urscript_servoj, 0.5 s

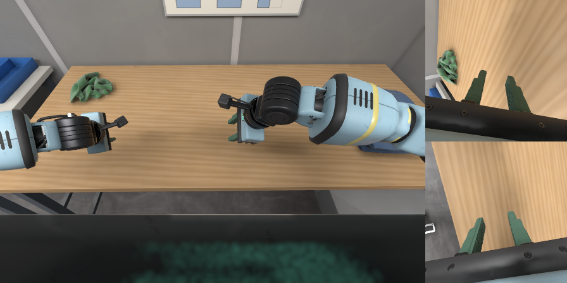R joints 80 35 -83 113 56 -67 -14, 467 -58 1003, 40 34 -85, 91 -1 42, 41. L joints 89 59 -110 110 29 -56 -1, 519 338 931, 65 12 -75, -73 -14 -67, 35. Torso joints 516. Base. Head 0 52. Camera 89 -1 1434, 62 0 -79, 0 -100 0
servoj([1.3964, 0.6161, -1.4421, 1.9677, 0.9775, -1.1722, -0.2453]) # right
rq_move(161) # right
servoj([1.5515, 1.0283, -1.9126, 1.9118, 0.5046, -0.9786, -0.0202]) # left
rq_move(175) # left
set_torso([0.516])
set_base([0.000, 0.000, 0.0000])
set_head([0.0000, 0.9076])

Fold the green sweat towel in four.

servoj([1.3962, 0.6178, -1.4419, 1.9692, 0.9775, -1.1717, -0.2454]) # right
servoj([1.5516, 1.0279, -1.9125, 1.9131, 0.5039, -0.9806, -0.0193]) # left
set_base([0.061, 0.087, 0.0000])
